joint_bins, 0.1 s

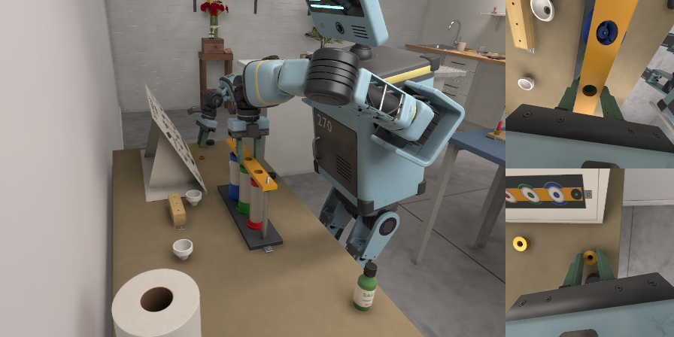R joints 98 84 -108 96 -93 50 -1, 428 -531 908, 29 7 -95, 23 -97 0, 25. L joints 129 14 -111 103 112 -78 -8, 398 40 1085, 0 10 -99, -100 -2 0, 40. Torso joints 498. Base. Camera 706 910 1513, -31 -84 -45, -94 33 4

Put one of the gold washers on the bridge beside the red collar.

128 128 128 128 128 128 128 45 127 128 127 128 127 129 128 66 128 128 128 128
